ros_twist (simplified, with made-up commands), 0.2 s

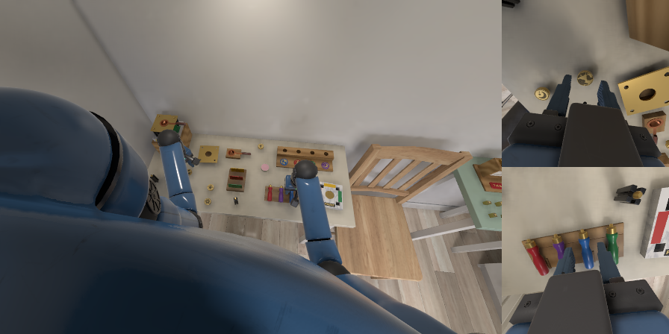R 452 -7 825, 6 2 -100, 32 -95 0, 39. L 354 469 828, 0 0 -100, 98 -20 0, 46. Base. Camera 89 28 1643, 43 19 -88, 41 -91 0

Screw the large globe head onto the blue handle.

right_twist: {linear: {x: 0.000, y: 0.000, z: 0.000}, angular: {x: 0.00, y: 0.00, z: 0.00}}
right_gripper: {position: 0.039}
left_twist: {linear: {x: 0.000, y: 0.003, z: -0.020}, angular: {x: 0.00, y: 0.00, z: 0.00}}
left_gripper: {position: 0.046}
cmd_vel: {linear: {x: 0.000, y: 0.000}, angular: {z: 0.00}}
